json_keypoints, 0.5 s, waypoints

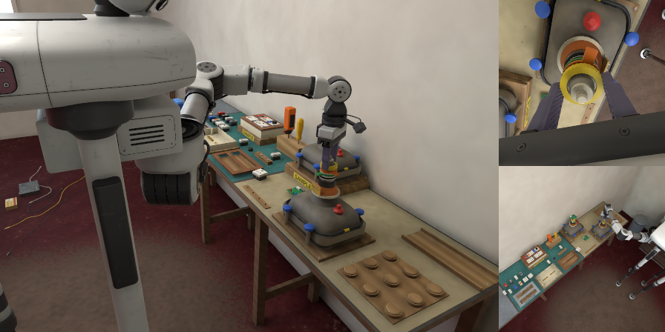R 753 132 1025, 0 -1 -100, -86 -50 1, 49. Base. Camera 92 -627 1470, 41 80 -43, 89 -45 2
{"arm": {"points": [752.6, 133.7, 1144.7, 782.4, 149.8, 1024.4, 722.7, 115.0, 1024.9]}, "base": [0.0, 0.0, 0.000]}

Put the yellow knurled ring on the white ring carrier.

{"arm": {"points": [753.1, 133.5, 1142.1, 782.2, 131.9, 1022.0, 723.0, 132.8, 1022.2]}, "base": [0.0, 0.1, 0.000]}
